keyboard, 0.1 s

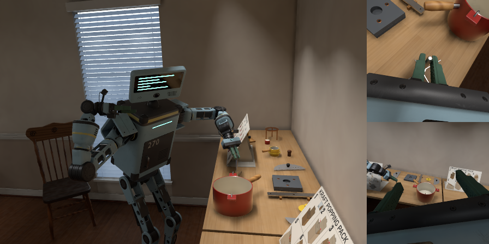R -275 313 1400, 99 7 -7, -4 -35 -94, 110. L 287 695 1651, 24 68 -70, -95 0 -32, 12. Base. Camera 838, -1 27 96, 100 5 0

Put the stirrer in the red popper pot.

L> x12
